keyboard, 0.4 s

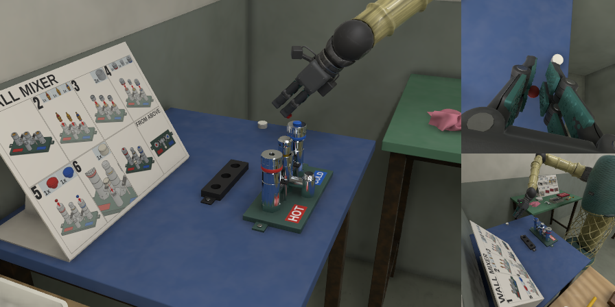R 130 444 1151, -57 75 32, 49 0 87, 16. Camera 1390, -1 45 89, 100 1 0

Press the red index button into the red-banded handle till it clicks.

> a16 r49 s82 q4 x16
